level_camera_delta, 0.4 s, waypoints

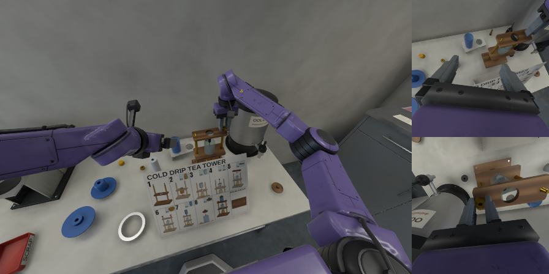R 84 426 503, 0 100 0, -97 0 -25, 23. L -157 342 332, 13 71 70, 98 0 -18, 94. Base. Camera 730, 0 70 71, 100 0 0

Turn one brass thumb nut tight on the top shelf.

R499499500500500500512 L500500500
